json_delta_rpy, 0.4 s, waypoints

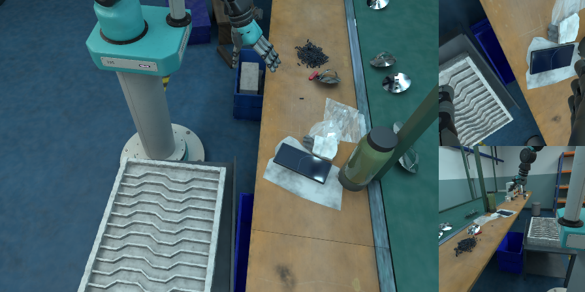R 205 454 976, 16 34 -93, 29 88 37, 106, tips 0 -64 122, 19 62 123, 0 62 123, -19 62 123. Camera 893 453 1585, -55 -8 -83, -14 99 0

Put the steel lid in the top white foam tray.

{"arm": {"position": {"x": -53.3, "y": 61.5, "z": -25.6}, "rotation": {"roll": -5.5, "pitch": -6.1, "yaw": 27.6}}}
